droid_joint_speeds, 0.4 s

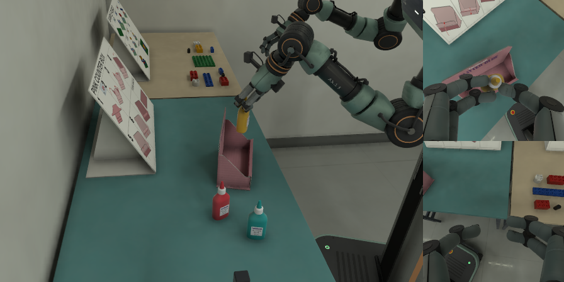R joints -5 27 121 38 -75 77, 501 -250 1026, 54 30 -78, 48 -88 -1, 36, tips 0 -27 129, 12 26 131, -12 26 130. L joints 8 8 118 21 -98 72, 523 208 1050, 44 -24 -86, -46 -89 1, 7, tips 0 15 130, 12 -14 131, -12 -3 128. Torso joints 852. Base. Camera 445 1146 1525, 15 -83 -53, -98 -20 3

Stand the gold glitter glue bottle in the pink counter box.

[0.01, -0.01, 0.00, -0.01, -0.01, -0.01, 0.71, 0.000, 0.000, 0.000, 0.000, 0.000, 0.000, 0.000, 0.000, 0.000, -0.17, -0.42, -0.29, -0.36, 0.36, -0.34, 1.00, 0.000, 0.000, 0.000, 0.000, 0.000, 0.000, 0.000, 0.000, 0.000, 0.000, 0.000, 0.000, 0.000]
